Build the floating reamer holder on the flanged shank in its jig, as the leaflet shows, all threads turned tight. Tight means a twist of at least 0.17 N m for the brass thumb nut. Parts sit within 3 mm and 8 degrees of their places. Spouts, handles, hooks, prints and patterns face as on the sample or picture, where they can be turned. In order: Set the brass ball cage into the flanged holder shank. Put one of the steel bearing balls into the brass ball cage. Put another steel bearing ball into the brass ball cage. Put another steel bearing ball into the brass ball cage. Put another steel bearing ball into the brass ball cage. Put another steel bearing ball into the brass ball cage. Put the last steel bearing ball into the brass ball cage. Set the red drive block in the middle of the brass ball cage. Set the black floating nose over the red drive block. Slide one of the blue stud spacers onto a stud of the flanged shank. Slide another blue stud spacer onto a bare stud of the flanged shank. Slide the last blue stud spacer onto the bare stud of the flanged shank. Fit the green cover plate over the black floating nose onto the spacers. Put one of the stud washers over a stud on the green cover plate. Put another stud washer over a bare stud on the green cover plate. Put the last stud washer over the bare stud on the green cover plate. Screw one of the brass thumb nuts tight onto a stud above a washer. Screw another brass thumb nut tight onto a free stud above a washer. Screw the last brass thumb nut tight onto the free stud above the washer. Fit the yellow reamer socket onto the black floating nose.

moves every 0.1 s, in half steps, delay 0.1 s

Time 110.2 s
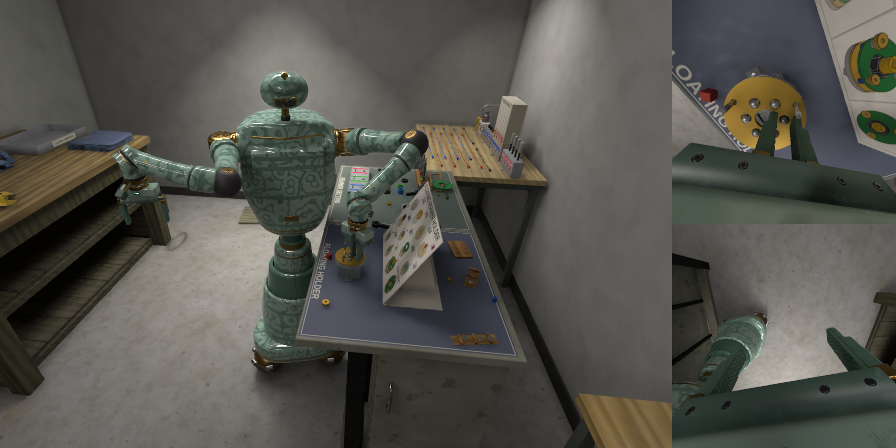C531 R342656507499600501401499485110e413619507 L517691508500600500569500427018e565599548

L500470500
L500456500
L499450502
L499450502
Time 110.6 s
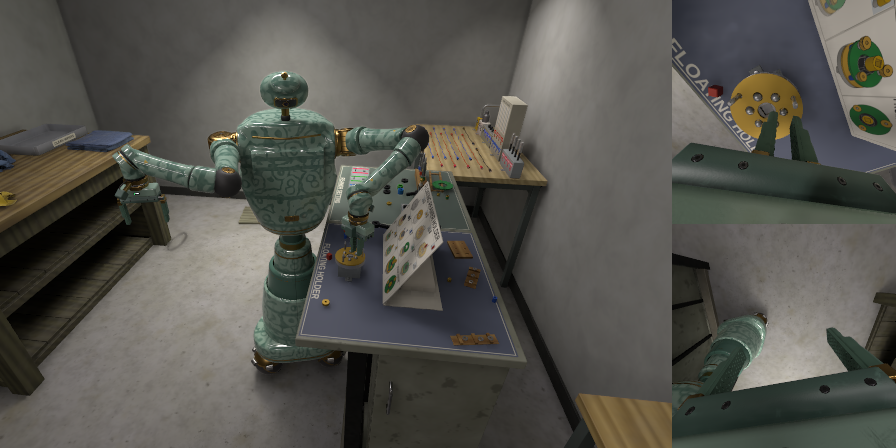C531 R342656507499600501401499485110e413619507 L517684508500600500569500427018e566596550

L502460501
L502474501
L500488500
hold
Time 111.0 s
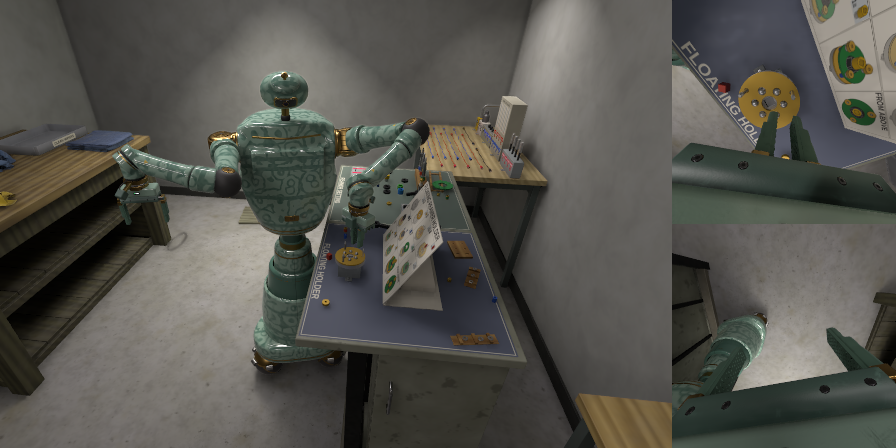C531 R342656507499600501401499485110e413619507 L518677508500600500569500427018e566590552

hold
hold
B500500499
B497498493
B491493480
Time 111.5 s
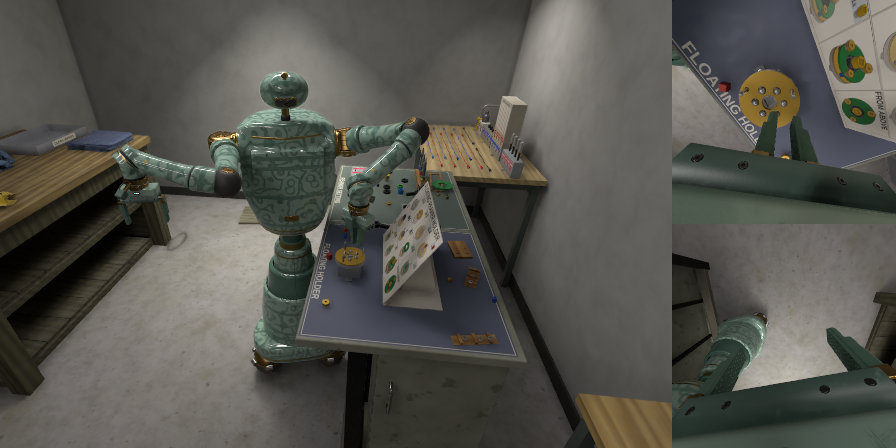C531 R342656508499600501401499485110e412619508 L517677508500600500568500427018e565590552

B485488465
B479485452
B474482442
B470480435
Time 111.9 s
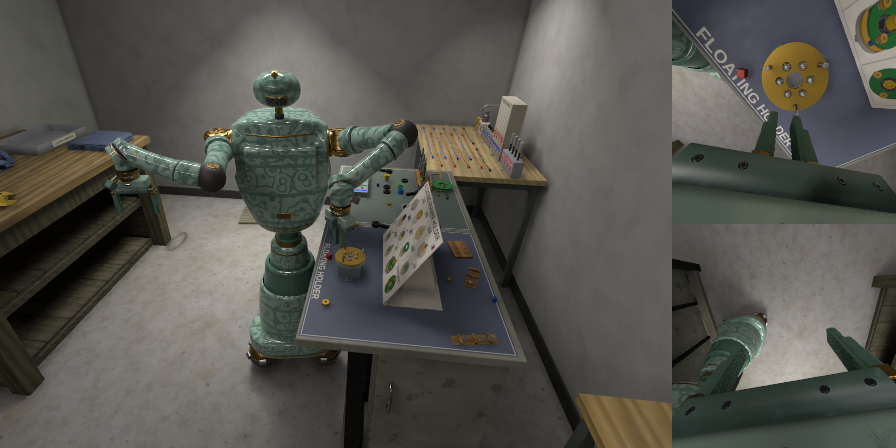C531 R325656527499600501400499497110e399619516 L499677507500600500559500420018e555590546

B468478429
B467478427
B468478428
B470480433
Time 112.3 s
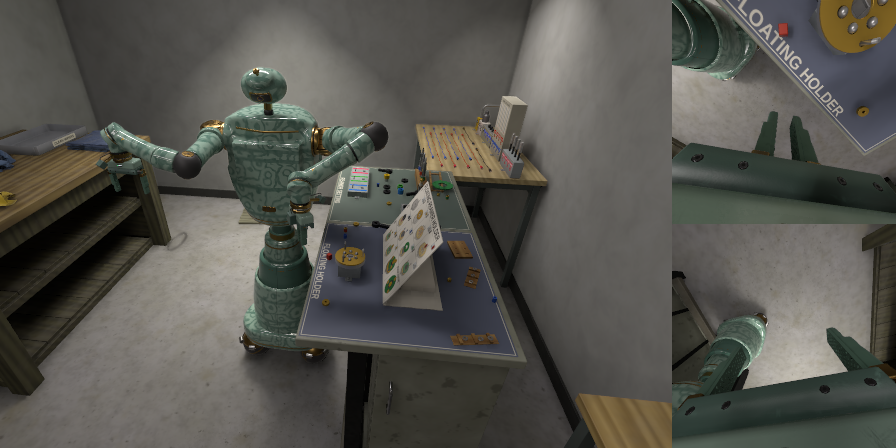C531 R298657574500600501402500521110e364619549 L462677513500600500538500408018e523590537

B473482441
B478484450
B484488462
B490492476
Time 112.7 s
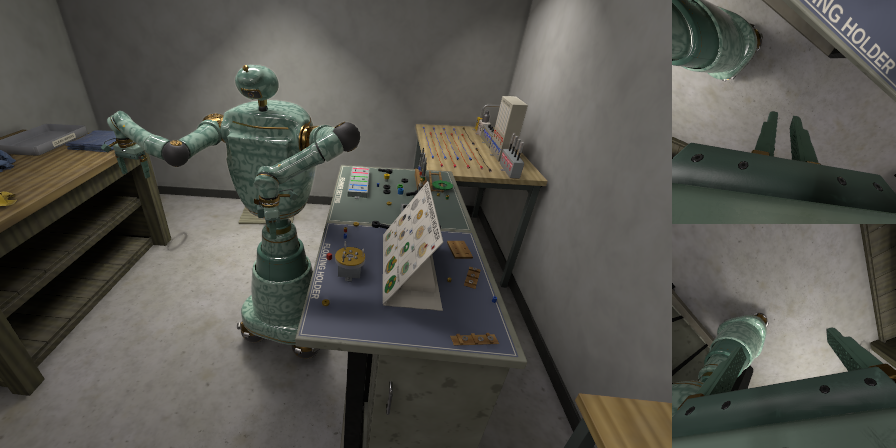C531 R287656607500600501407500536110e349619571 L440676521500600500524500403018e503590535

B495497490
hold
hold
hold
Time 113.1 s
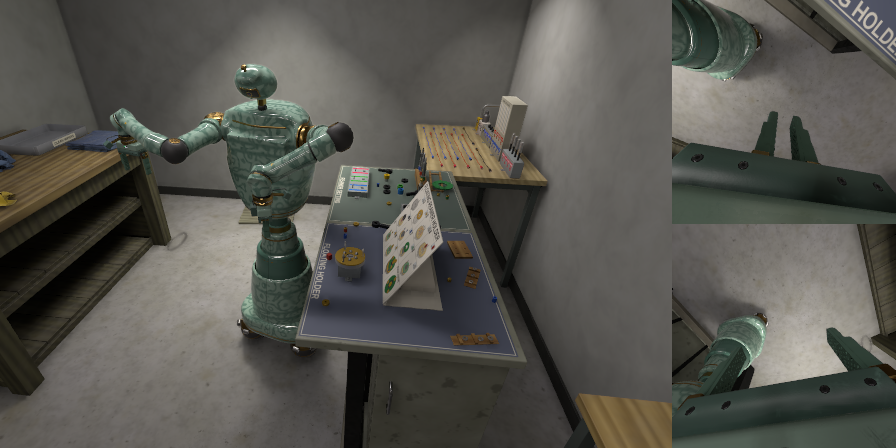C531 R287656610500600501407499537110e347619574 L438677522500600500522500402018e501590535

hold
hold
hold
hold
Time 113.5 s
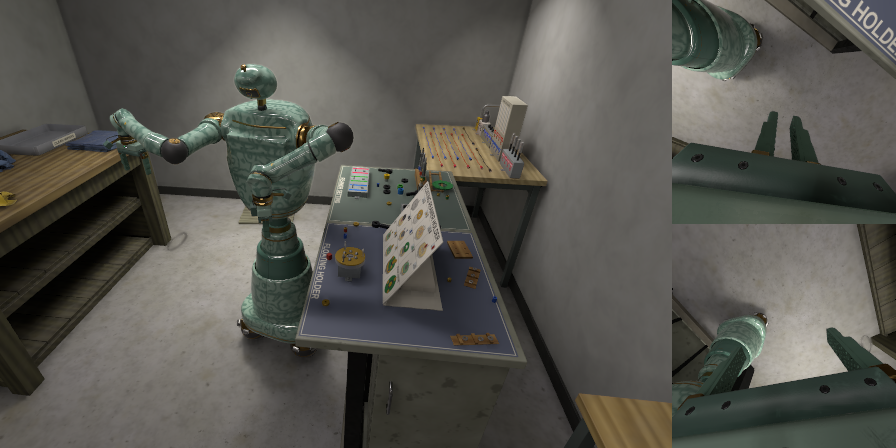C531 R286656610500600501407499537110e347619574 L438677522500600500522500402018e501590535

L514502504500508500500
L532506506500516500500
L551512509500526500500
L564518511500534500500
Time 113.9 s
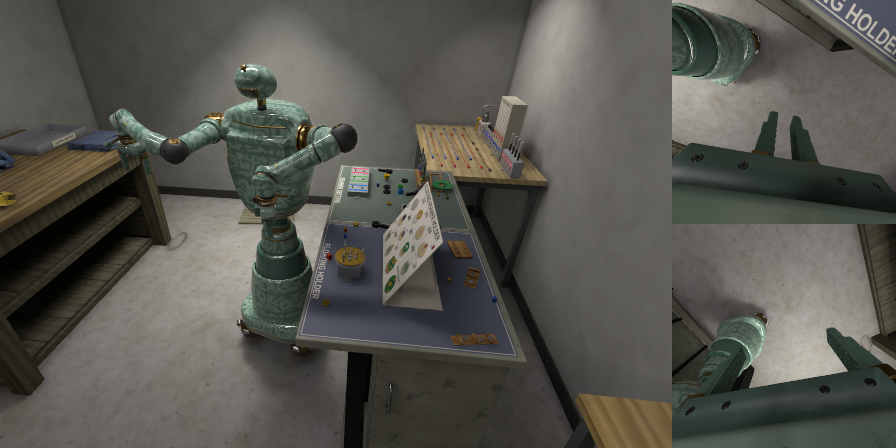C531 R286656610500600501407500537110e347619574 L444678523500600500510500401018e508592537

L571518512500536500500e561506527
L572518513500538500500e553496532
L571518515500538500500
L572518513501538498509
